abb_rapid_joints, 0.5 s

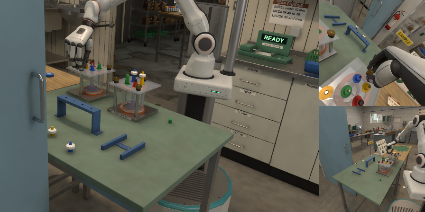R joints 78 29 94 30 60 -112, 314 -562 168, 0 -1 -100, 99 -17 0, 17, tips 21 47 176, 34 86 178, 9 84 177, -14 58 84, -30 58 76. Torso joints 540. Base. Camera 1745 92 611, -92 -16 -37, -21 97 11
MoveAbsJ [77.9,28.8,94.3,29.7,59.7,-112.4], vmax, fine, tool0;
g_MoveTo 16.9;
Set_thumb [21.0,47.1,175.7];
Set_index [33.7,86.1,177.8];
Set_middle [8.7,84.4,177.3];
Set_ring [-13.7,57.9,83.8];
Set_little [-30.4,57.9,75.9];
Set_torso [539.6];
Set_base [0.0,0.0,0.0];

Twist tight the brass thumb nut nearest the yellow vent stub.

MoveAbsJ [76.6,24.4,100.8,34.8,47.0,-98.5], vmax, fine, tool0;
g_MoveTo 0.8;
Set_thumb [25.8,84.6,160.2];
Set_index [30.7,67.1,170.8];
Set_middle [7.6,67.2,169.4];
Set_ring [-14.6,60.6,79.8];
Set_little [-30.4,58.9,72.9];
Set_base [-0.1,0.0,0.0];
